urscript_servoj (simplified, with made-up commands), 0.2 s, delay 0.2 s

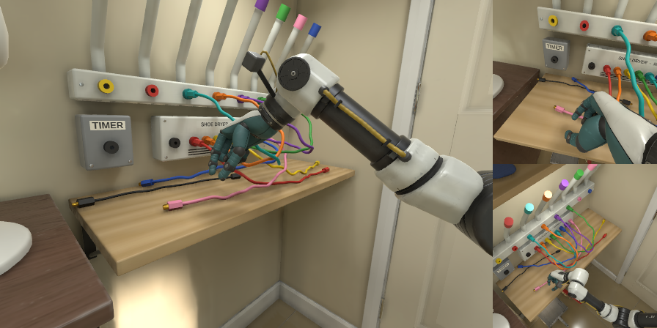R joints 37 -4 97 -2 -81 39, 644 -182 871, 26 41 -87, 87 -49 2, 12, tips 16 28 124, 15 66 125, 6 43 74, -10 40 66, -21 39 60. Torso joints 255. Base. Camera 415 205 979, 39 -90 -20, -91 -41 3
servoj([0.6538, -0.0689, 1.6876, -0.0350, -1.4094, 0.6795])
rq_move(223)
set_thumb([0.016, 0.028, 0.124])
set_index([0.015, 0.066, 0.125])
set_middle([0.006, 0.043, 0.074])
set_ring([-0.010, 0.040, 0.066])
set_little([-0.021, 0.039, 0.060])
set_torso([0.255])
set_base([0.000, 0.000, 0.0000])

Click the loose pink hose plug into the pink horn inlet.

servoj([0.7338, -0.0129, 1.3717, 0.1228, -1.0925, 0.8549])
rq_move(224)
set_base([0.000, 0.000, -0.0001])
